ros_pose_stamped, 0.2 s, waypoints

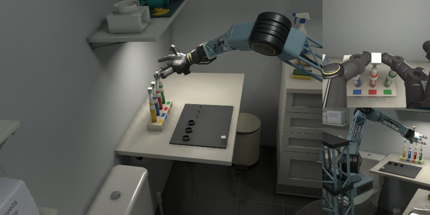R 982 117 1087, 86 29 -42, 33 -94 2, 15, tips 0 -20 175, 30 94 176, 0 18 178, -30 95 176. Base. Camera 35 1268 1800, 55 -65 -52, -81 -58 -12
pose: {position: {x: 0.9822, y: 0.1167, z: 1.0866}, orientation: {x: -0.830, y: -0.146, z: -0.531, w: 0.082}}
gripper: {position: 0.0147}
thumb: {thumb_x: 0.0000, thumb_y: -0.0203, thumb_z: 0.1754}
index: {index_x: 0.0303, index_y: 0.0944, index_z: 0.1758}
middle: {middle_x: 0.0000, middle_y: 0.0176, middle_z: 0.1777}
ring: {ring_x: -0.0303, ring_y: 0.0953, ring_z: 0.1765}
base: {forward: 0.0000, left: 0.0000, turn_left: 0.000}

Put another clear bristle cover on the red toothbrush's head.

pose: {position: {x: 0.9834, y: 0.1180, z: 1.0856}, orientation: {x: -0.830, y: -0.146, z: -0.532, w: 0.083}}
gripper: {position: 0.0000}
thumb: {thumb_x: 0.0000, thumb_y: -0.0151, thumb_z: 0.1737}
middle: {middle_x: 0.0000, middle_y: 0.0099, middle_z: 0.1745}
ring: {ring_x: -0.0303, ring_y: 0.0949, ring_z: 0.1766}
base: {forward: -0.0001, left: 0.0000, turn_left: 0.000}
